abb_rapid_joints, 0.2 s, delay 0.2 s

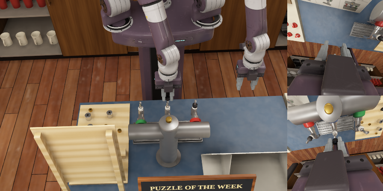R joints -31 23 31 95 0 32 31, 385 10 305, -1 -1 -100, 0 -100 1, 19. L joints 23 17 26 114 -1 24 -23, 352 316 317, -1 0 -100, -1 -100 0, 44. Torso joints 838. Base. Camera 1235 -33 1326, -64 -4 -76, 0 100 -5
T_ROB_R: MoveAbsJ [-31.5,23.1,30.7,94.9,-0.2,31.6,31.3], vmax, fine, tool0;
T_ROB_R: g_MoveTo 19.0;
T_ROB_L: MoveAbsJ [23.2,16.9,25.7,114.1,-0.6,23.6,-23.4], vmax, fine, tool0;
T_ROB_L: g_MoveTo 43.7;
Set_torso [837.6];
Set_base [0.0,0.0,0.0];

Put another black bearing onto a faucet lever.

T_ROB_R: MoveAbsJ [-31.5,24.0,31.1,94.6,-0.2,30.8,31.4], vmax, fine, tool0;
T_ROB_R: g_MoveTo 0.0;
Set_base [0.0,0.1,0.0];
